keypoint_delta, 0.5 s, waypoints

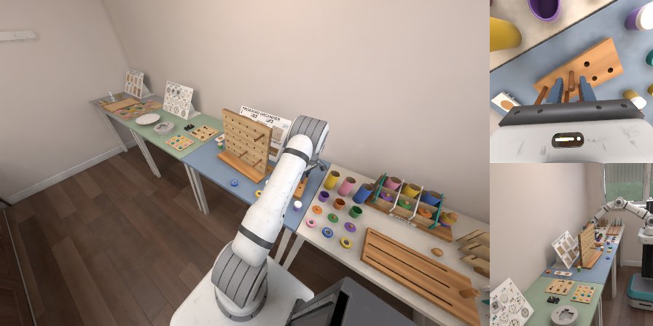R 349 704 651, 1 100 0, -84 1 -54, 32. Base. Head -51 42. Camera 790, 0 67 74, 100 0 0

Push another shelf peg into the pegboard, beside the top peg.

R500510500474501483527500518 B500500500
